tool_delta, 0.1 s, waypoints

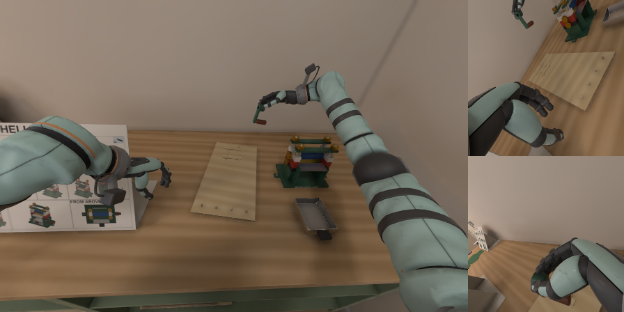R 107 203 530, -85 34 -42, -35 24 91, 12, tips 12 24 105, 20 46 104, 6 51 105. L -174 314 248, 0 100 0, -44 0 -90, 30, tips 12 -18 105, 20 -61 105, 5 -61 105. Base. Camera 475, 3 63 77, 100 -4 0

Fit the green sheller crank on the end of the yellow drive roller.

R500498498500500500488t501518494i499498499m499488495 L502500499500500499499t500499500i500500501m500500500 B492428378
